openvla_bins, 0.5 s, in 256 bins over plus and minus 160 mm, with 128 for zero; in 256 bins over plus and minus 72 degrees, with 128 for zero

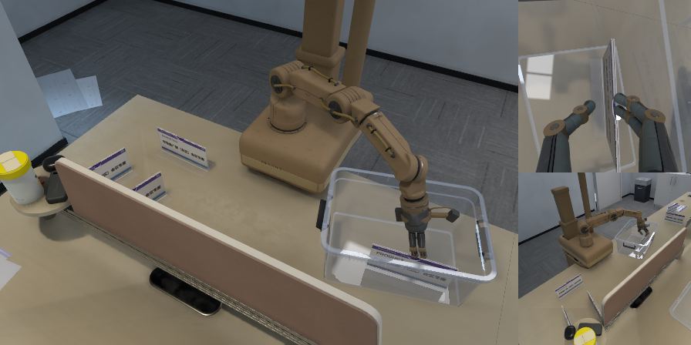R 387 182 986, 27 84 46, -36 53 -76, 23, tips 0 -19 122, 10 19 123, -10 18 123. Camera 949, -1 -70 -71

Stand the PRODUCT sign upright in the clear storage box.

117 142 127 125 126 130 57 128 128 128 128 128 128 128 128 128
